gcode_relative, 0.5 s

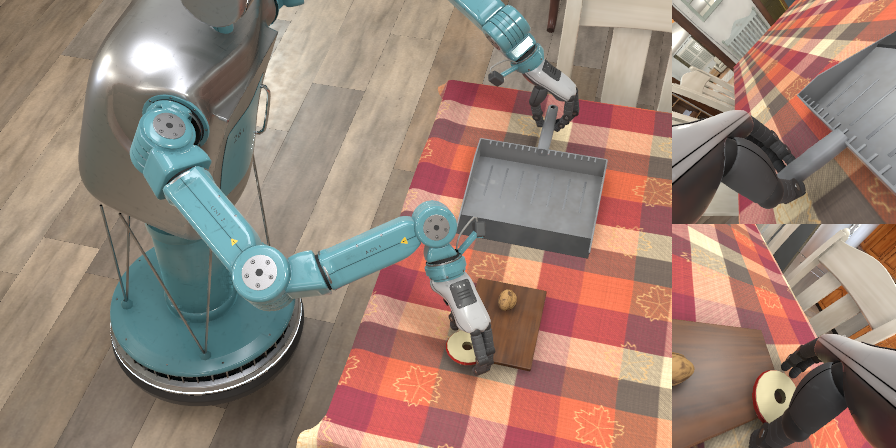R 700 -357 23, 1 -1 -100, 64 -77 2, 81, tips 15 -1 125, 21 95 125, 4 95 125. L 750 186 55, 2 0 -100, -100 0 -2, 17, tips 15 -26 125, 21 -58 125, 4 -58 126. Camera 838 -1346 1368, -23 65 -73, 96 29 -5

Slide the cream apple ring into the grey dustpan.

T1 G91 G1 X0.1 Y0.0 Z-1.1 A0.0 B0.0 C0.0 S64.8
T1 M100 (thumb) 0.2 3.2 0.1
T1 M100 (index) -0.1 -6.0 0.0
T1 M100 (middle) 0.1 -5.8 0.0
T2 G91 G1 X0.0 Y0.0 Z0.0 A0.0 B0.0 C0.0 S2.2
